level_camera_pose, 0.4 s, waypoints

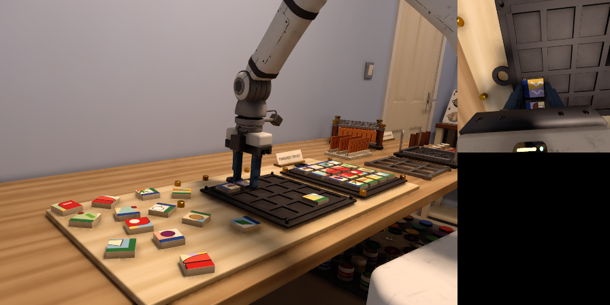R 55 250 845, 0 100 1, 68 1 -73, 46. Base. Camera 292, 1 21 98, 100 -6 0
R514563461500600501568501427046 B500500500

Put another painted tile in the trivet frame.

R514562461499600501568501427056
